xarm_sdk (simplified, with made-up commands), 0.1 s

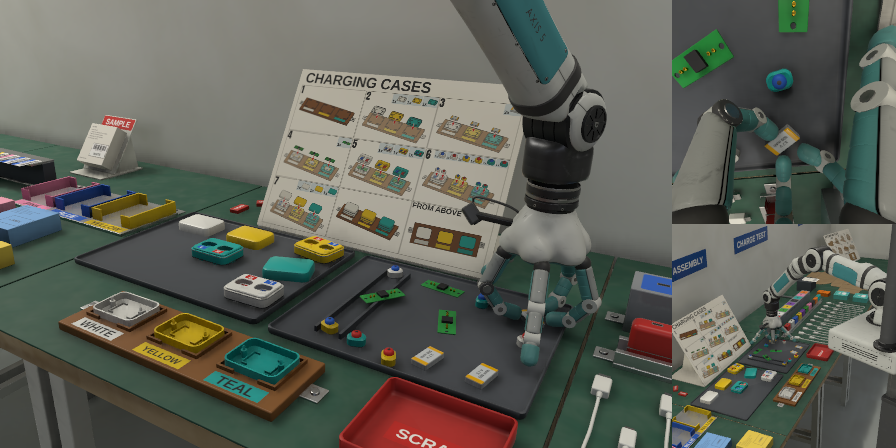R 731 -37 9, 0 0 -100, 77 -64 0, 30, tips 0 -23 132, 111 -36 131, 14 18 132, -14 19 132, -113 -37 129. Base. Camera 136 -395 370, 57 74 -35, 79 -61 2
arm.set_servo_cartesian([731.0, -37.0, 8.6, -179.9, 0.3, 50.1])
arm.set_gripper_position(163)
arm.move_thumb(0.0, -23.4, 132.4)
arm.move_index(111.5, -35.9, 130.6)
arm.move_middle(13.7, 18.3, 132.3)
arm.move_ring(-14.0, 18.6, 132.2)
arm.move_little(-112.7, -36.8, 129.3)
base.move(0.0, 0.0, 0.0)

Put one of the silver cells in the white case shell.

arm.set_servo_cartesian([731.0, -37.0, 8.9, -179.8, 0.3, 50.2])
arm.set_gripper_position(140)
arm.move_thumb(0.0, -19.9, 132.4)
arm.move_index(113.1, -36.3, 128.7)
arm.move_middle(11.7, 15.8, 132.3)
arm.move_ring(-12.0, 16.6, 132.2)
arm.move_little(-113.0, -37.0, 129.0)
base.move(0.1, 0.1, 0.0)
